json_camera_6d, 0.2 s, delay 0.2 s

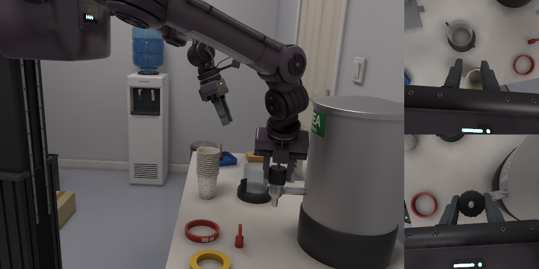R 177 93 809, 6 77 64, 98 8 -18, 40. L 73 -44 1027, 37 92 12, -31 24 -92, 30. Base. Camera 475, 3 -96 -26
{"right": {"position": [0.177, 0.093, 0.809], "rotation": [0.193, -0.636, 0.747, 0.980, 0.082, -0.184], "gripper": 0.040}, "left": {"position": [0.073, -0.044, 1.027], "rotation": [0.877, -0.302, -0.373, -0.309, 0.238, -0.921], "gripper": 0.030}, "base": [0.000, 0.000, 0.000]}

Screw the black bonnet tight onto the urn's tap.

{"right": {"position": [0.177, 0.094, 0.809], "rotation": [0.479, -0.597, 0.644, 0.858, 0.162, -0.488], "gripper": 0.001}, "left": {"position": [0.073, -0.044, 1.028], "rotation": [0.877, -0.302, -0.373, -0.309, 0.238, -0.921], "gripper": 0.030}, "base": [0.000, 0.000, 0.000]}
